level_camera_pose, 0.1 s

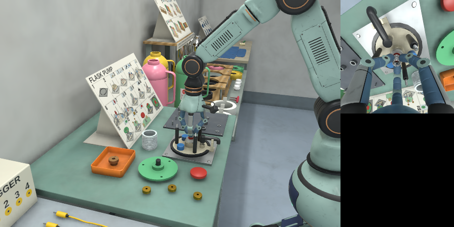R 83 494 935, 0 100 0, -95 0 -33, 14, tips 0 -16 146, 12 6 146, -13 7 146. Base. Camera 568, 1 41 91, 100 -1 0
R521623484500600500405500467014t500500500i500500500m500500500 B500500500

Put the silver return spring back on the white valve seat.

R521625484499600500405499467000t500506497i492495495m508495496
